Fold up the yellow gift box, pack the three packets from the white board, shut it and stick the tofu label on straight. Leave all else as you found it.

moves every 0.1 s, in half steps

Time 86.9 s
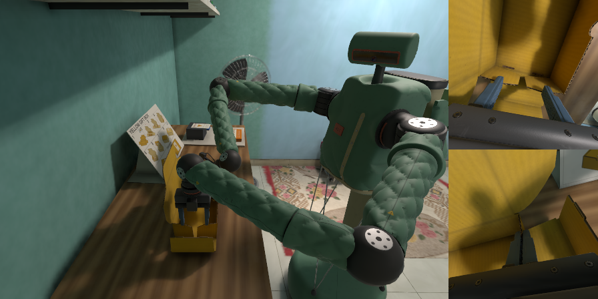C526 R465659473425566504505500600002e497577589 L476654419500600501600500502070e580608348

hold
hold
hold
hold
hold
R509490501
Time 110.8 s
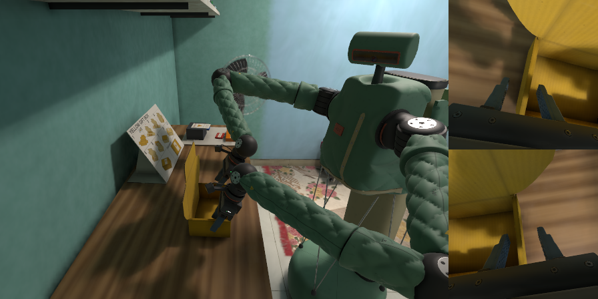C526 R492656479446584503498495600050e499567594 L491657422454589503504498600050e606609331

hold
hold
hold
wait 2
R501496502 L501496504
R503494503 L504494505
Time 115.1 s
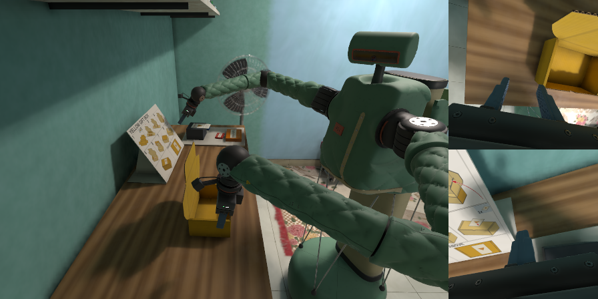C526 R428640620443582502505501600000e567583686 L498632400484597518505483598050e615597325

R450518498
R464512495
R477506496
hold
hold
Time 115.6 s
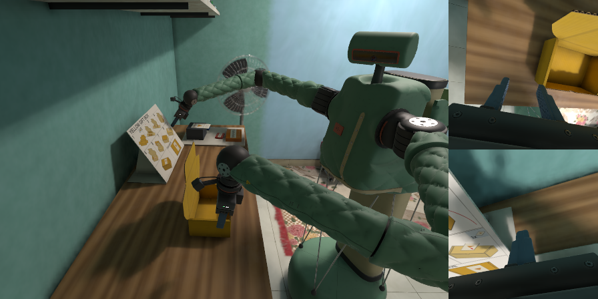C526 R419644620442582503505500600000e560581682 L498632400484597518505483598050e615597325

hold
hold
hold
R502494495 L503498497
hold
L503498497
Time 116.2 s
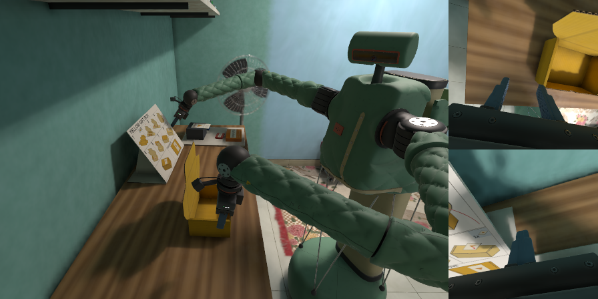C526 R419644619442582503505500600000e559581681 L499632400484597518505483598050e615597325

hold
hold
R502494484
R503494469
R502496461
R501496459e464484475
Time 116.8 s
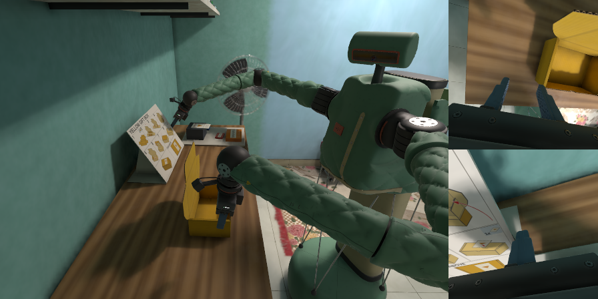C526 R419644614442582503505500600000e557580680 L499632400484597518505483598050e615597325

R502496461
R501494459
R501496465
R503496475
R507492491
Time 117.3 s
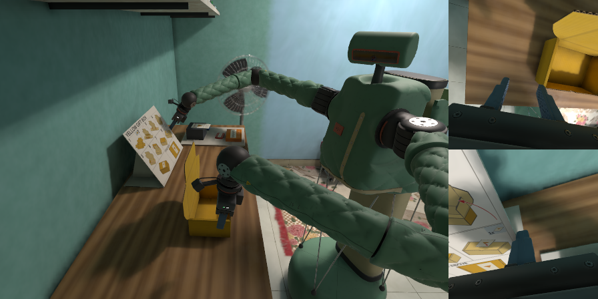C526 R418643605442582503505500600000e552578676 L498632400484597518505483598050e615597325

R514486507
R537470517
R558458520
R545468515
hold
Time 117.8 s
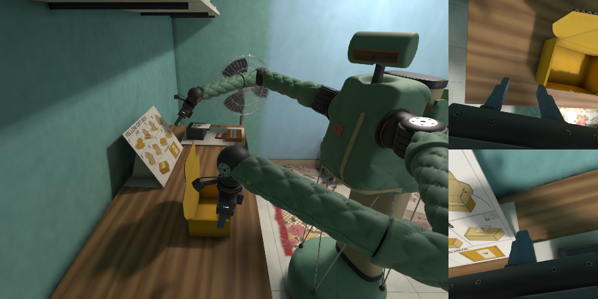C526 R427637608442581503505500600000e561580682 L499632400483597518505483598050e615597325

R501498497
hold
hold
hold
R504492500
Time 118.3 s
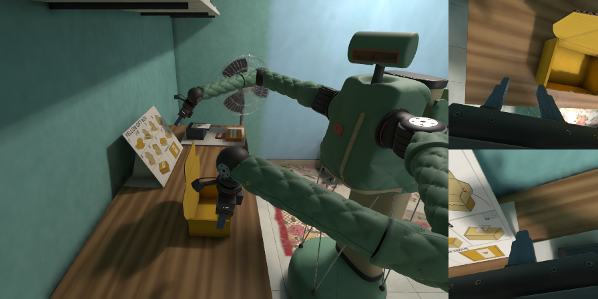C526 R427637608442582503505500600000e561580682 L498632400484597518505483598050e615597325

R504492500
hold
hold
hold
hold
R534496510504486494500
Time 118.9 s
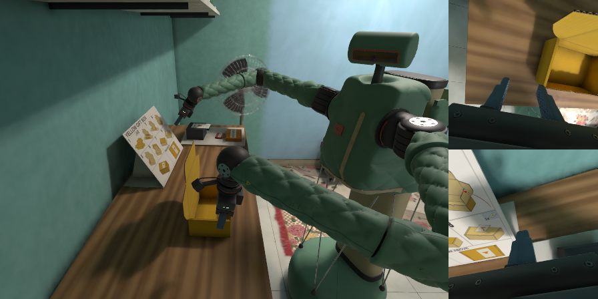C526 R427637609442582503505500600000e561580682 L498632400484597518505483598050e615597325

R564496520509472490500
R575496526509468490500
R574496522509468490500
R573498520511466489500
R571498521510466487510
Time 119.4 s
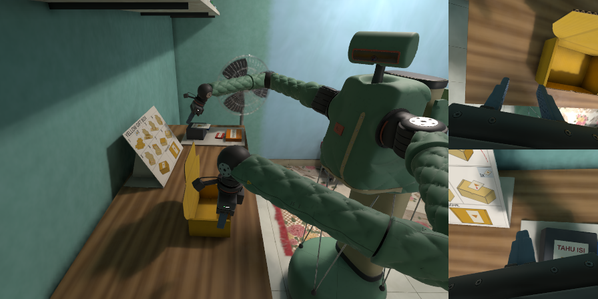C526 R446637615451587495476492597000e577587691 L499632400484597518505483598050e615597325

R569498522510468487500
R572496523511468489532
R574496522511466489500e544524513
R574498524510466487524e539526510
R572496523510468487500e533524508
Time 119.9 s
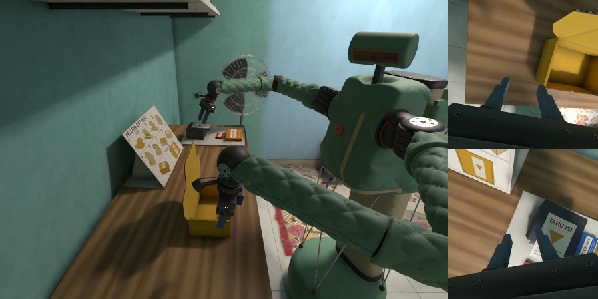C526 R465637622463592490445487583053e592595696 L499632400484597518505483598050e615597325

R571496521510468487525e533520508
R574498522510466487500e535522507
R572496523511468489525
R571496521511468489500
R572498523510468487511
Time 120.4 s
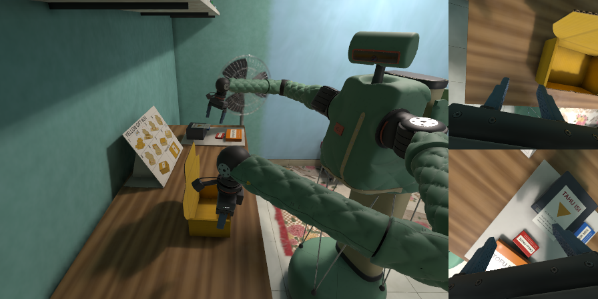C526 R485637628476597489421487560101e605602699 L499632400484597518505483598050e615597325

R572498523510468487500e531518503
R572498523511468489500e530522501
R569500522511468489500
R569504522510468487500
R571510521510468487500
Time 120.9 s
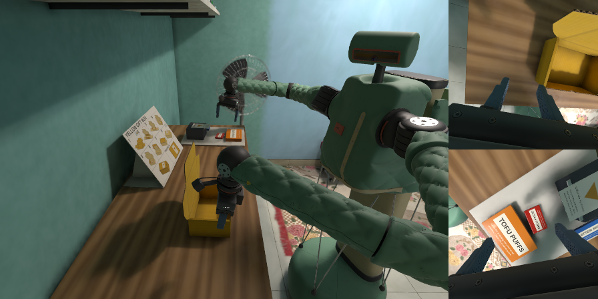C526 R504638635489599493406492532110e618608699 L499632400484597518505483598050e615597325

R566520521511468489500e532512500
R544534513511468489500e511504500
R522542506508470488500e492492501
R507526501506482493500e486488501
hold
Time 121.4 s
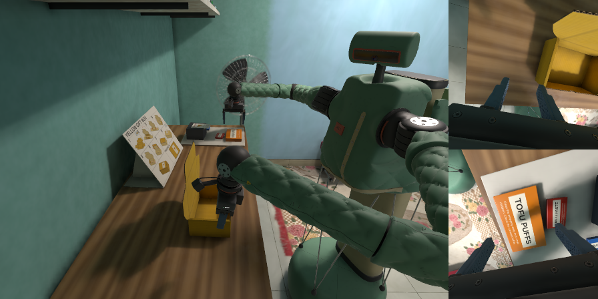C526 R514647638500600500400500505110e623609700 L498632400484597518505483598050e615597325

R504496499
R504494499500500500500
R504502500
R503540503
R503576503e500498500
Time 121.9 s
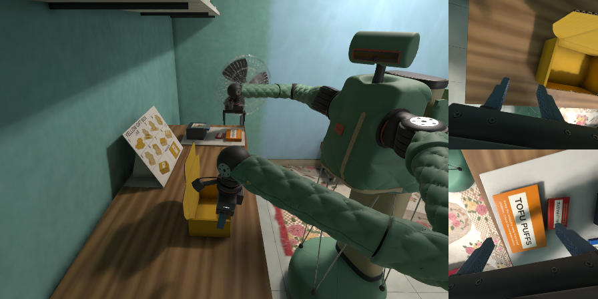C526 R514651639500600500400500505110e624609700 L499632400484597518505483598050e615597325

R503574503
R503550501
R502532499
R504522499
hold
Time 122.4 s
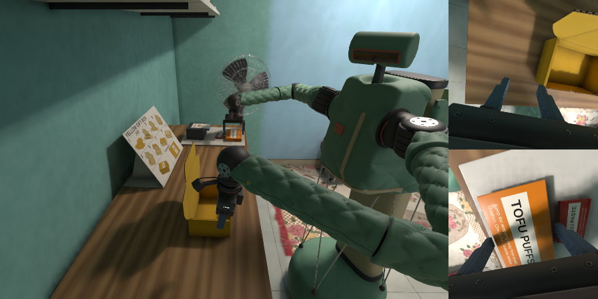C526 R514665639500600500400500505110e625608700 L499632400484597518505483598050e615597325

R502498499
R502496499500500500492
hold
hold
hold
R502498499
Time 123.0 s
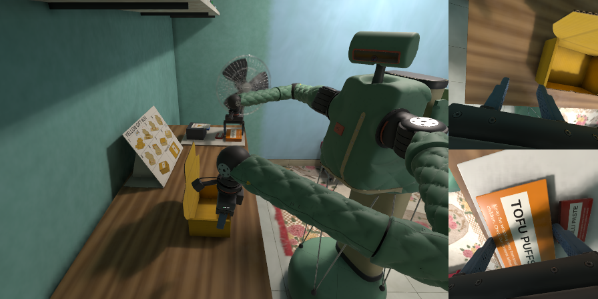C526 R514666639500600500400500505102e625608700 L498632400484597518505483598050e615597325

R502504499
R504510499e491504499
R504508499
hold
hold
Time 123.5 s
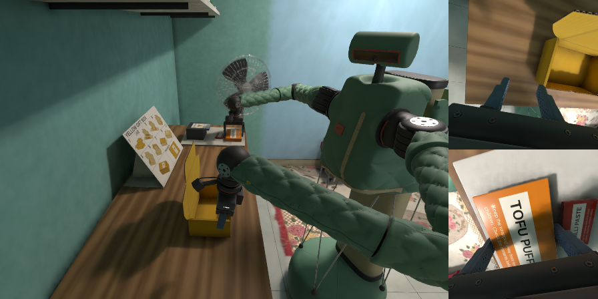C526 R514668639500600500400500505102e625609700 L498632400484597518505483598050e615597325

R502496499500500500493
hold
hold
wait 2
R504496499501500502496
hold
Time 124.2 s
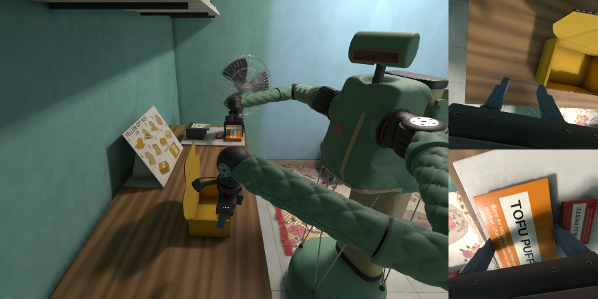C526 R514668639500600500400500505099e625609700 L498632400484597518505483598050e615597325

R502496499500500500500
hold
hold
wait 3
R501498497
hold
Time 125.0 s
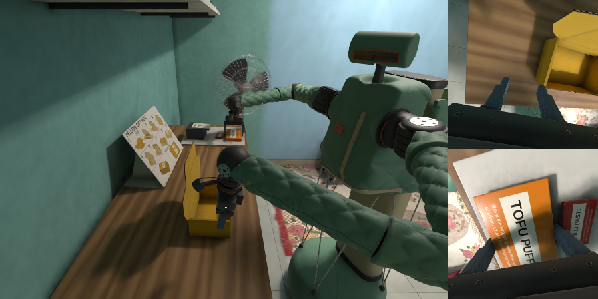C526 R514668639500600500400500505099e625609700 L499632400484597518505483598050e615597325

R501498497
hold
hold
R501450497501500502504
R502404495e484500498
R501390482500500500500e471498498
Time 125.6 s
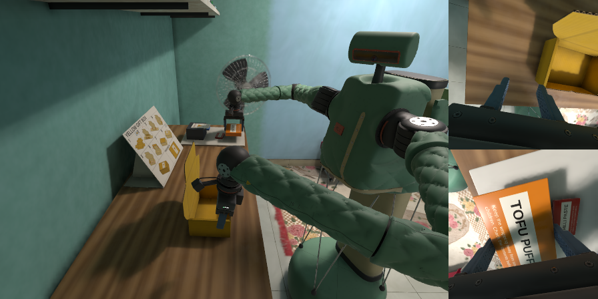C526 R514655638499600500400499505098e625609700 L498632400484597518505483598050e615597325

R499394464e455484501
R494412438e433472499
R492438415e419468496
R492462398e409458493
R493484391e408456491
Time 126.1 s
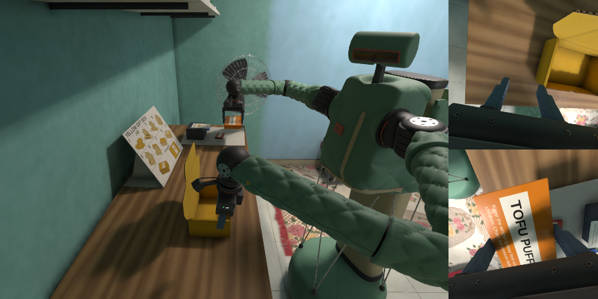C526 R512639617500600501400500505098e609603699 L498633400484597518505483598050e615597325

R493494391
R492496393499500503500
R492500389
R493500386
R492500387
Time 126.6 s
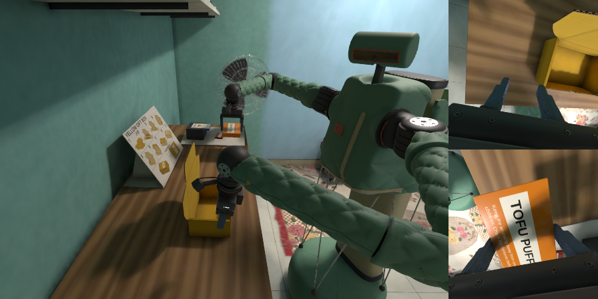C526 R509639587499600501400499505098e583590693 L498632400484597518505483598050e615597325

R492500387
R492498387e384442441
R492498387e385440432
R492498387499500503500e385446421 L504496499
R493500391e391456416
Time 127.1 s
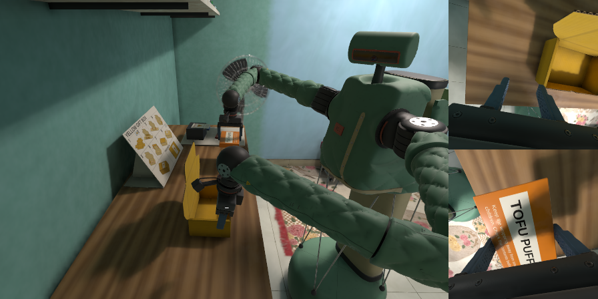C526 R506640556498600501400498505098e553575677 L498632400484597518505483598050e615597325

R492500389e395454409
R491500392e401460404
R490498390e404466399
R491498392e412472397
R490500390499500503500e415476390
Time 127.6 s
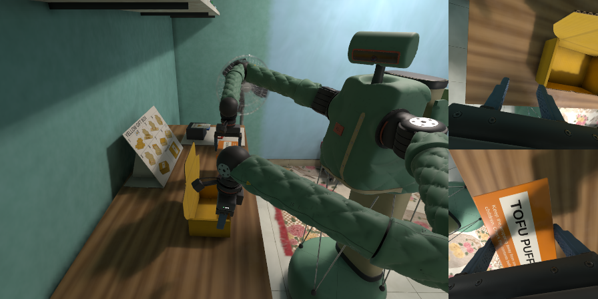C526 R503641526498600501400498505098e528564651 L499632400484597518505483598050e615597325

R489500390e422480387
R487500391e429486386
R486502394e437492390
R486502394e442496387
R484502395e449500389
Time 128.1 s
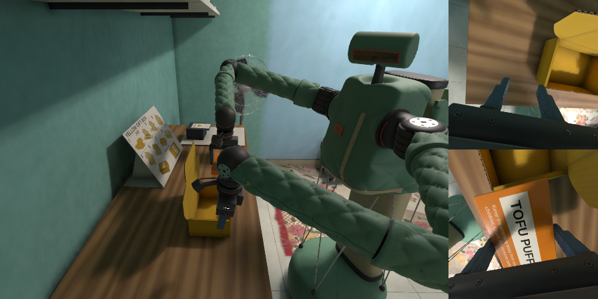C526 R499642496497600501400497505098e510559621 L499633399484597518505483598050e615597325

R482504395499500503500e455502387
R480504396e460506389
R478504397e466508387
R478504397e470510387
R478508397e474518387
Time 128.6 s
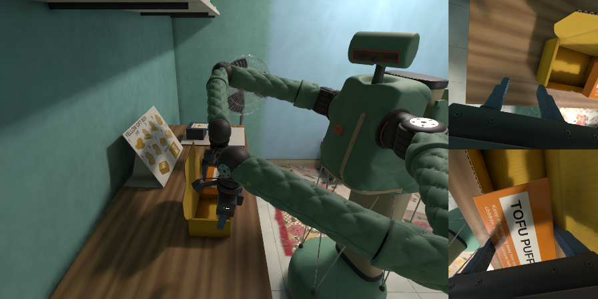C526 R494645466497600501400497505098e500559591 L499632399484597518505483598050e615597325

R479512403e480522396
R480518422e485526413
R484518450e490524437
R493512477
hold
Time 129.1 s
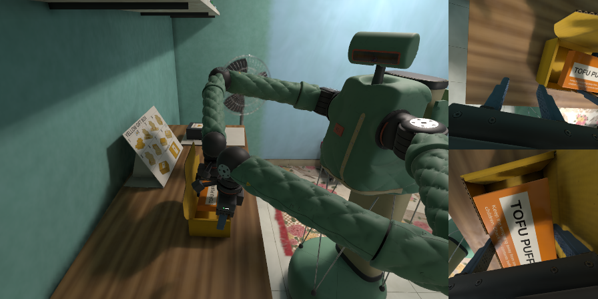C526 R490649450496600501400496505098e497562572 L499633399484597518505483598050e615597325

hold
hold
hold
hold
R500498504
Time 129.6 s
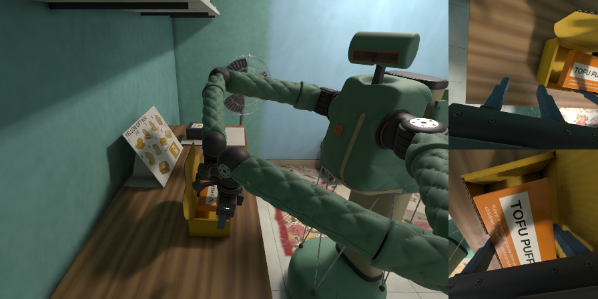C526 R490649450496600501400496505098e497562572 L499632399484597518505483598050e615597325

R498498505
hold
R501496504
hold
hold
R501522502
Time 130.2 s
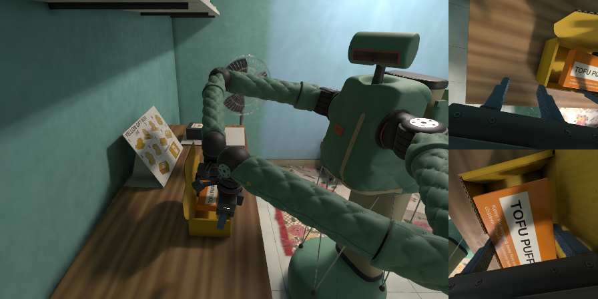C526 R489650450496600501400496505098e497562573 L499632399484597518505483598050e615597325

R498550501
R498562501
R499558503e493538483
R501550502e494532481
R503540501e495532483
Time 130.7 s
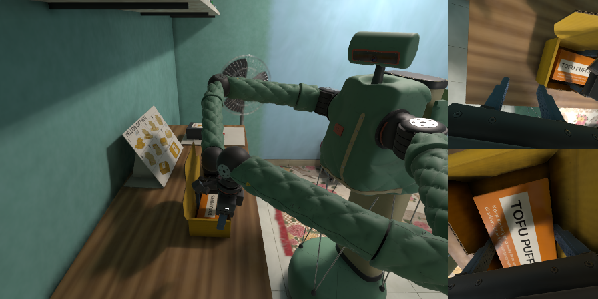C526 R489665450496600501400496505098e496571571 L499632399484597518505483598050e615597325

R503530503e496530484
R501520504500500500510e497526486
R501506502500500500509e497518488
R501502502e498512490
hold
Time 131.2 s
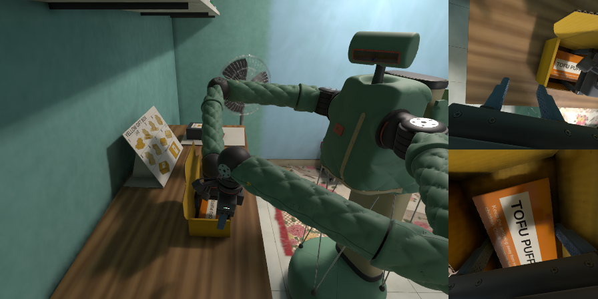C526 R489671450496600501400496505107e495574570 L499632399484597518505483598050e615597325

hold
hold
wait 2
R501450502
R503404503e505464502
R505386502e509448505
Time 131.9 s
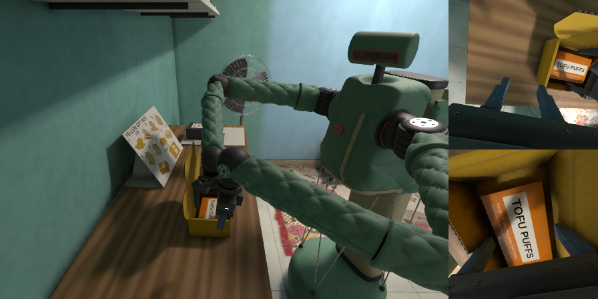C526 R489660450496600501400496505107e496568571 L498633399484597518505483598050e615597325

R510394509e508456510
R514418542e509468538
R520448578e510482569
R523468601e514492589
R523482607e517498590
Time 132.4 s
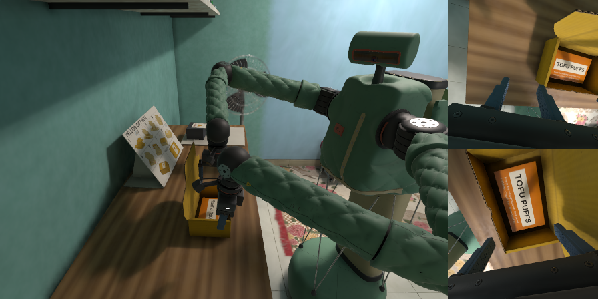C526 R493641465496600501400496505107e500557588 L499633399484597518505483598050e615597325

R523490605500506500500e519504591
R523494605500512500500e524504592
R521496608501518497500
R517494612501522497500
R510494612500524500500e539514597
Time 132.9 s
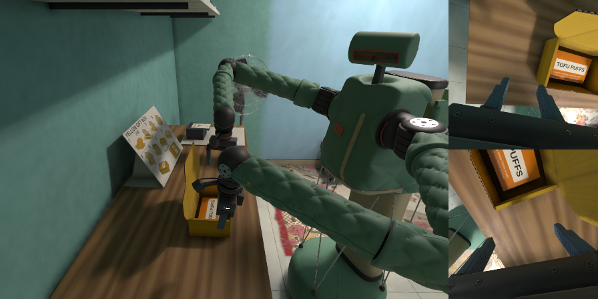C526 R498639494497600501402496518107e509558617 L499632399484597518505483598050e615597325

R503494611500524500495e543514597
R497496611499524498500e548516593
R491498607499524498494
R484496605502524499495
R479496605502522499493e553524578
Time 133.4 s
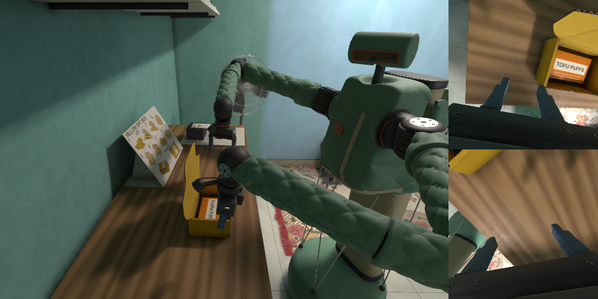C526 R497639524497600501408497540099e523562645 L499632400484597518505483598050e615597325

R477498608500524500500e559522578
R477498608500524500497e559526573
R476496607500524500500e558526565
R476496607502524499496
R475496605502524499500
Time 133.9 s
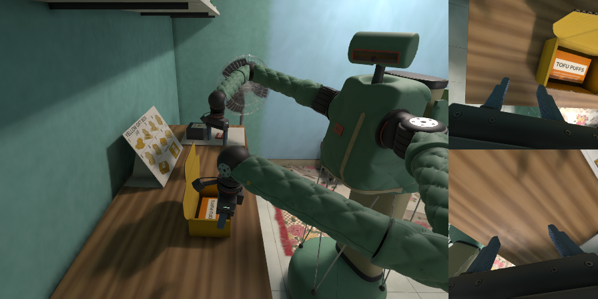C526 R489639553498600501420498559087e542569668 L499632400484597518505483598050e615597325

R475496605500524500497
R477496604500522500500
R478496601500522500496e552520538
R477496604502524499500
R476496602502524499496
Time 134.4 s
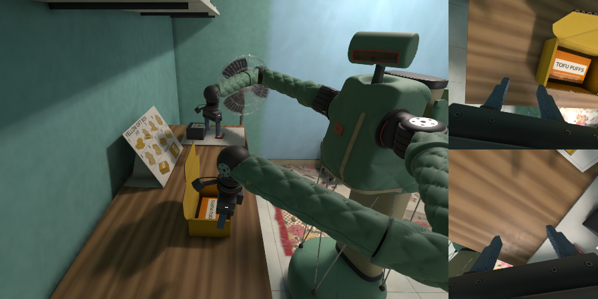C526 R482638583499600501435499576080e561578682 L499632400484597518505483598050e615597325

R476496602500522500500
R477496604501522502500
R477496604503524501500
R478496601502524499500
R478496601500524500500
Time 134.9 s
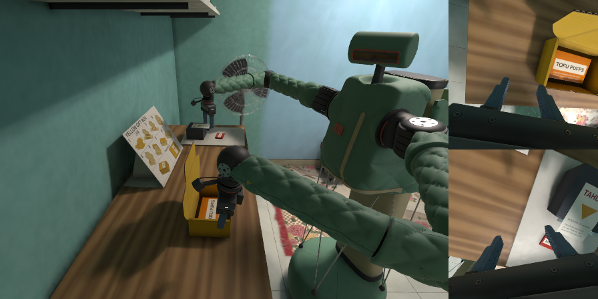C526 R475638612499600501453499588076e575586690 L499632400484597518505483598050e615597325

R477496604500524500500
R477494604500524500500
R476494602500522500500
R475496605503522501500
R477496604503524501500
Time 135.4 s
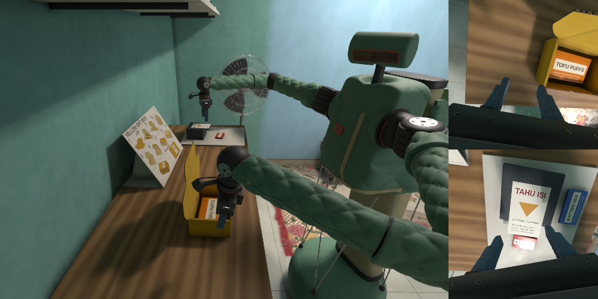C526 R467638641500600500474500597076e583590693 L499632400484597518505483598050e615597325

R478496601500524500500
R477500600500524500500
R477510600500524500500
R480522594503524501500
R488534561503522501500
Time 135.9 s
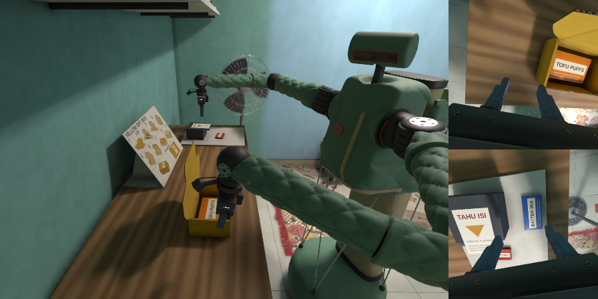C526 R461641669501600500497500600076e585590694 L499632400484597518505483598050e615597325

R496540527500522500500
R500524504
R501504497501504502500
hold
hold
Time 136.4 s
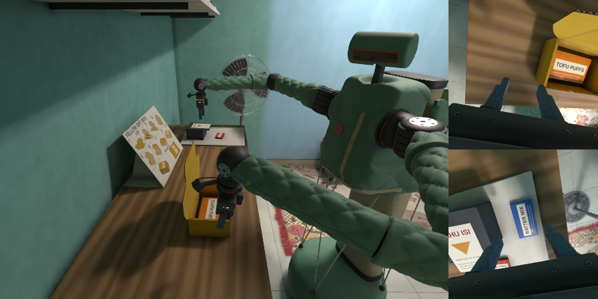C526 R460647673500600500508500600076e585591694 L499632400484597518505483598050e615597325

hold
hold
R503496497
hold
hold
R503496497
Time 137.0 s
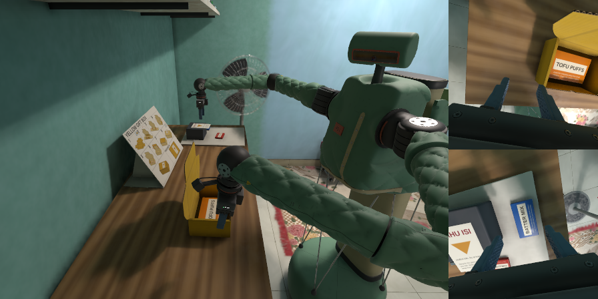C526 R460647672500600500508500600076e585591694 L499632400484597518505483598050e615597325

hold
R504496499
R503508501
R503532503
R503552503
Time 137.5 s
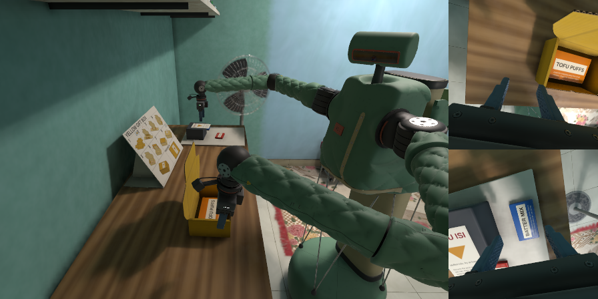C526 R460653673500600500508500600076e585591694 L499632400484597518505483598050e615597325

R503558503
R503556501
R503548501
R502540499
R504528499
